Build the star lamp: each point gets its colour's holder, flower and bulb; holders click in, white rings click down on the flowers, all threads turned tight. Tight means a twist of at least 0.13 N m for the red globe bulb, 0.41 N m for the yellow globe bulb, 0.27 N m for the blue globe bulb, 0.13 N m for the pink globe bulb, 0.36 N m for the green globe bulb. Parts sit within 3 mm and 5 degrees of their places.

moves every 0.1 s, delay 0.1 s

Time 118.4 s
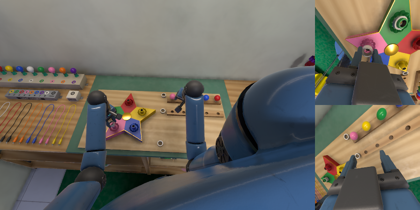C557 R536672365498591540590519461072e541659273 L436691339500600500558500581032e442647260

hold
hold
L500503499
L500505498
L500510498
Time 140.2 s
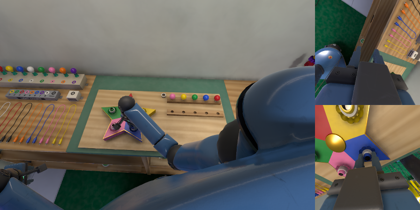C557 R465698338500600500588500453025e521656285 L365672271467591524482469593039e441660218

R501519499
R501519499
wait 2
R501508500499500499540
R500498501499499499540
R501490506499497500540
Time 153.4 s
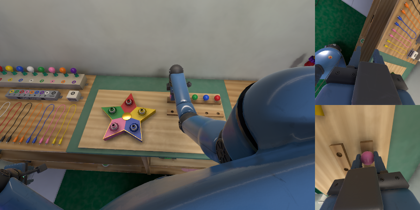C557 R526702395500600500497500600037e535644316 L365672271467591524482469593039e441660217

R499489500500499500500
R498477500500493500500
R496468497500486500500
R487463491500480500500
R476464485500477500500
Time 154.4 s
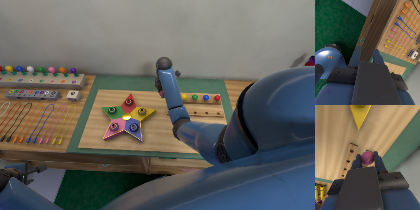C557 R503680380499600503435497576037e527649305 L365672270467591523482469593039e441660217

R451502470502467500500
R452502470501467500500
R452501470501467500500
R452501470500467499500
R452501470500467499500
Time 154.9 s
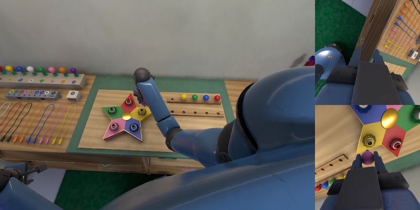C557 R475680364497600506402496522037e518650298 L365672270467591523482469593039e441660217

R452501470499468499500
R452501470498469498500
R453501470497470497500
R454501470497472498500
R460502474498475499500
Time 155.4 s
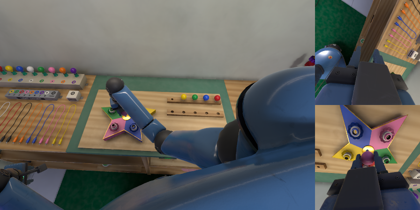C557 R449680347499600501407500462037e505646296 L365672270467591523482469593039e441660217

R467504479500477500500
R479508487500480501500
R491511494500483501500
R497509498500490500500
hold
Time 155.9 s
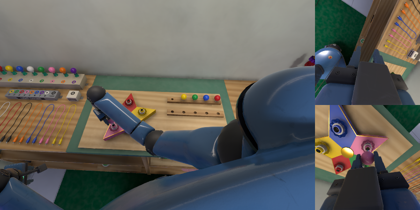C557 R436684339500600500429500430037e500644294 L365672270467591524482469593039e441660217

hold
hold
R501502500
R501505500500500501500
R501509500
R501511500
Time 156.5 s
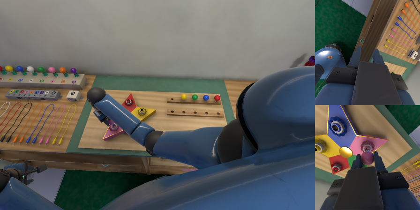C557 R436685339499600500429499429037e500645294 L365672270467591524482469593039e441660217

R500511500
R500510500500504500500
R500506500500523500500
R500504500500544500500
R500504500500554500500
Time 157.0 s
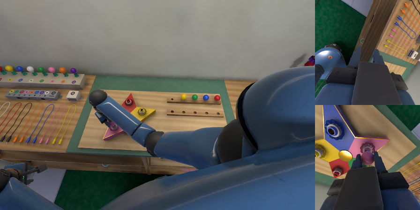C557 R436689339499600500414499448037e500645294 L365672270467591524482469593039e441660217

R500504500500556500500
R500504500500556500500
R500504500500556500500
R500504500500556500500
R501504500500556500500
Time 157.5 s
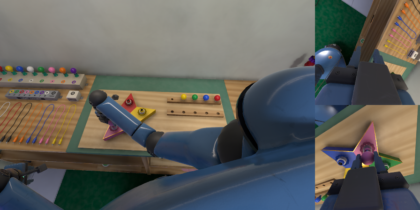C557 R436689339499600501413499549037e500645294 L365672270467591524482469593039e441660217

R501504500500556500500
R500504500500556500500
R500504500500556500500
R500504500500556500500
R500503500499556500500
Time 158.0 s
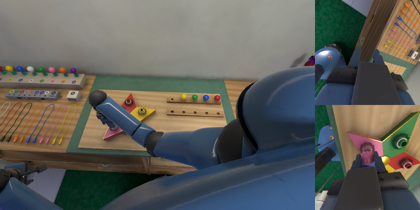C557 R436689339500600501500499600037e500645294 L365672270467591524482469593039e441660217

R500503500499556500500
R500503500500556500500
R500503500500556500500
R500502500500557500500
R500502500500556500500
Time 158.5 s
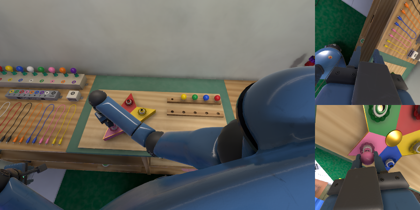C557 R436689339500600500588500548037e500645294 L365672270467591524482469593039e441660217

R500502500500556500500
R500502500500555500500
R500501500500556500500
R500501500500556500500
R500501500500555500500
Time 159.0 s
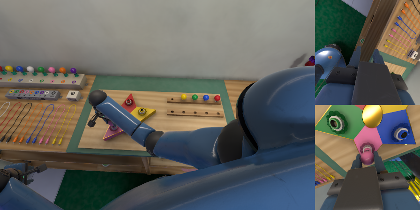C557 R436689339500600500584499446037e500645294 L365672270467591524482469593039e441660217

R500501500500555500500
R500501500500556500500
R500501500500555500500
R500501500500555500500
R500501500500552500500
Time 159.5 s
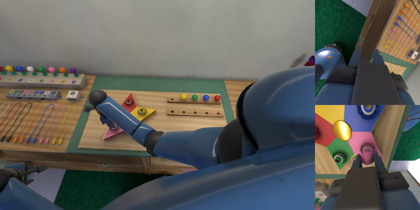C557 R436689339500600499495499400037e500645294 L365672270467591524482469593039e441660217

R500501500500532500500
hold
R500501500500502500500
hold
hold
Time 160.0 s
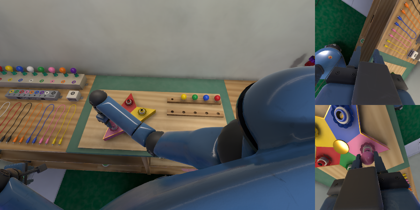C557 R436689339500600499457499410037e500645294 L365672270467591524482469593039e441660217

R500501500500500500510
hold
hold
hold
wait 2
R500500500500496500500
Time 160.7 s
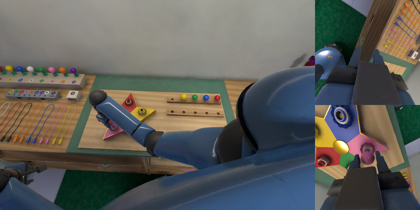C557 R436689339500600499456499410047e500645294 L365672270467591524482469593039e441660217

R500499500500476500500
R500499500500455500500
R501500500500447500500
R501501499500445501500
R500501499500444501500
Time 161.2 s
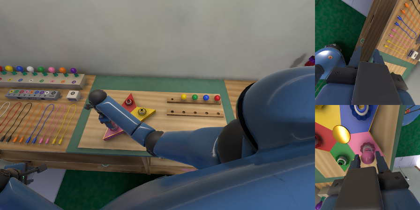C557 R436689339500600499522499402047e501645294 L365672270467591524482469593039e441660217

R500501500500444500500
R500501500500445500500
R500501500500445500500
R500501500500445500500
R500501500500445500500
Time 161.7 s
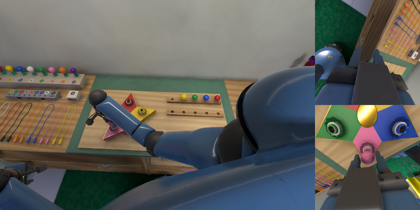C557 R436689339500600499596500472047e500645294 L365672270467591524482469593039e441660217

R500501500500444500500
R500501500500444500500
R500501500500445500500
R500501500500445500500
R500501500500445500500
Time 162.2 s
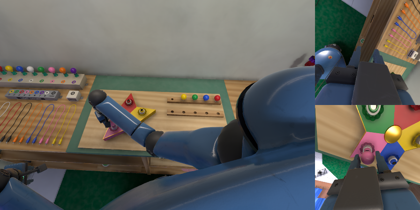C557 R436689339501600500571500570047e500645294 L365672270467591524482469593039e441660217

R500501500500445500500
R501501500500444500500
R501500500500444500500
R500500500500445500500
R500501500500445500500
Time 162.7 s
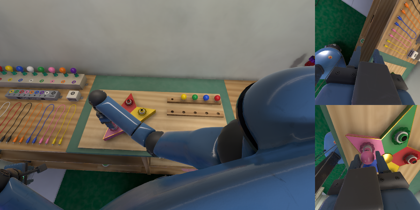C557 R436689339500600500473500596047e500645294 L365672270467591524482469593039e441660217

R500501500500445500500
R500501500500444500500
R500501500500444501500
R500501500500445501500
R500501500500445500500
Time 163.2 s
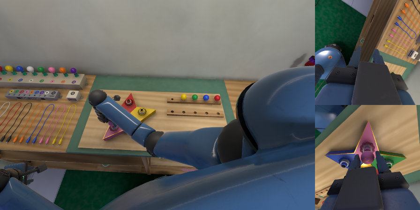C557 R436689339499600500403499523047e501645294 L365672270467591524482469593039e441660217

R500501499500445500500
R500501499500445500500
R500501500500448500500
R500501500500468500500
hold
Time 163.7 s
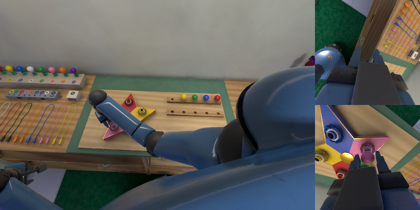C557 R436689339500600500427500431047e500645294 L365672270467591524482469593039e441660217

hold
R500501500500500500500
hold
R500501500500500500480
hold
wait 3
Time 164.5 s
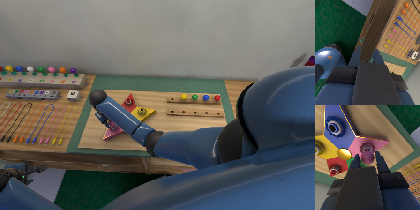C557 R436689339500600500430500429038e500645294 L365672270467591524482469593039e441660217

hold
R500501500501504500500
R500501500501523500500
R500501500500544500500
R500501500500554500500
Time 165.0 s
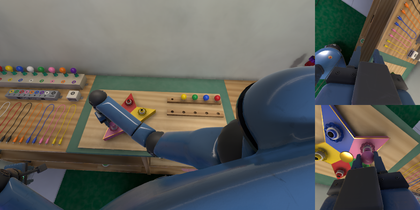C557 R436689339500600500410500457037e501645294 L365672270467591524482469593039e441660217

R500501500500555500500
R500501500500555500500
R500501500500556500500
R500501500500556500500
R500501500500555500500
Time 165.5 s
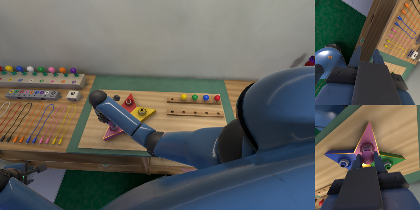C557 R436689339500600501419499558037e501645293 L365672270467591524482469593039e441660217

R500501500500555500500
R500501500500556500500
R500501500500556500500
R500501500500555500500
R500501500500555500500
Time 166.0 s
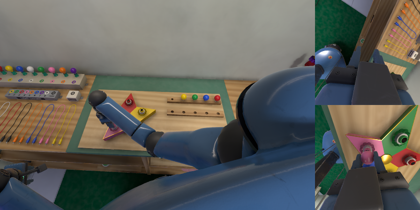C557 R436689339500600501511499599037e500645293 L365672270467591524482469593039e441660217

R500501500499555500500
R500501500499556500500
R500501500500556500500
R500501500500556500500
R500501500500555500500
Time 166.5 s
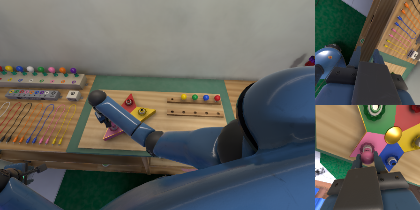C557 R436689339501600500592499538037e500645294 L365672270467591524482469593039e441660217

R500501500500555500500
R500501500500555500500
R500501500500556500500
R500501500500556500500
R500501500500556501500
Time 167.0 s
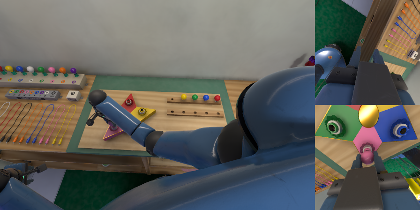C557 R436689339501600499578499438037e500645294 L365672270467591524482469593039e441660217

R500501500501555501500
R500501500500555500500
R500501500500555500500
R500501500500556500500
R500501500500552500500
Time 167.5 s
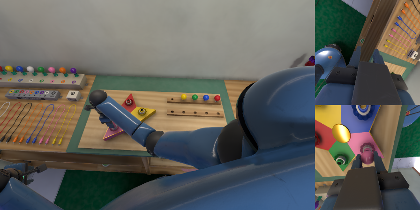C557 R436689339500600499484499401037e501645294 L365672270467591524482469593039e441660217

R500501500501532500500
hold
hold
R500501500500500500500
R500501500500500500510
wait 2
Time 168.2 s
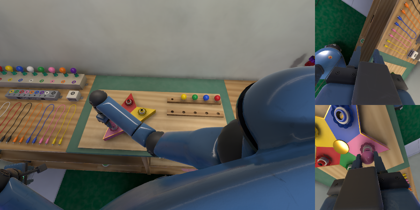C557 R436689339500600500457500410037e501645294 L365672270467591524482469593039e441660217

hold
hold
hold
R500501500500498500500
R500501500500484500500
R500501500500470500500
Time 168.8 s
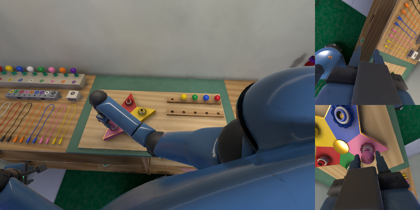C557 R436689339500600500461500408047e501645294 L365672270467591524482469593039e441660217

R500501500500464500500
R500501500500463500500
R500501500500462500500
R501501500500465500500
R501501500500479500500
